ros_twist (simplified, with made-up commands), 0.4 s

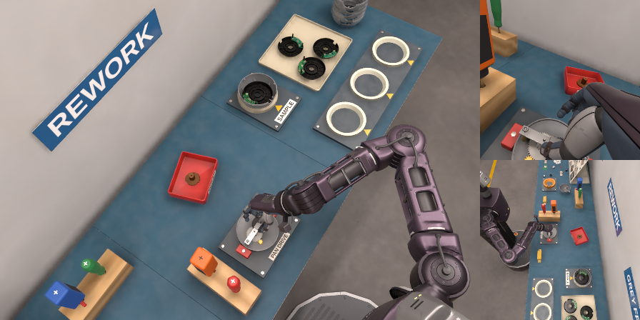R 462 -54 109, -7 41 -91, 100 9 -3, 24, tips 13 14 105, 13 65 105, 5 37 62, -8 34 54, -18 34 49. Base. Camera 254 180 1177, 31 -29 -91, -76 -65 -4

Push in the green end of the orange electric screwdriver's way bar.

twist: {linear: {x: 0.029, y: 0.118, z: 0.050}, angular: {x: 0.59, y: 0.02, z: -0.04}}
gripper: {position: 0.028}
thumb: {thumb_x: 0.000, thumb_y: 0.000, thumb_z: 0.000}
index: {index_x: 0.000, index_y: 0.000, index_z: 0.000}
middle: {middle_x: 0.000, middle_y: 0.000, middle_z: 0.000}
ring: {ring_x: 0.000, ring_y: 0.000, ring_z: 0.003}
little: {little_x: 0.002, little_y: -0.003, little_z: 0.004}
cmd_vel: {linear: {x: 0.000, y: 0.000}, angular: {z: 0.000}}
